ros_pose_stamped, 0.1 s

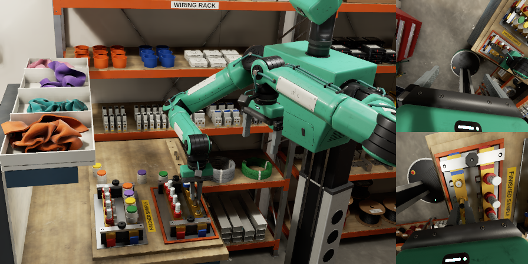R 404 -146 114, -2 2 -100, 94 -35 -2, 13. L 400 141 465, 0 0 -100, 0 -100 0, 110. Base. Camera 1224 999 1039, -52 -74 -43, -83 55 6
right_pose: {position: {x: 0.4037, y: -0.1459, z: 0.1140}, orientation: {x: -0.822, y: -0.569, z: 0.002, w: 0.013}}
right_gripper: {position: 0.0127}
left_pose: {position: {x: 0.3997, y: 0.1414, z: 0.4654}, orientation: {x: 1.000, y: 0.000, z: -0.001, w: 0.000}}
left_gripper: {position: 0.1100}
base: {forward: 0.0000, left: 0.0000, turn_left: 0.000}

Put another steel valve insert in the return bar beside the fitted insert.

right_pose: {position: {x: 0.4039, y: -0.1458, z: 0.1126}, orientation: {x: -0.822, y: -0.569, z: 0.002, w: 0.013}}
right_gripper: {position: 0.0003}
left_pose: {position: {x: 0.4002, y: 0.1417, z: 0.4651}, orientation: {x: 1.000, y: 0.000, z: -0.001, w: 0.000}}
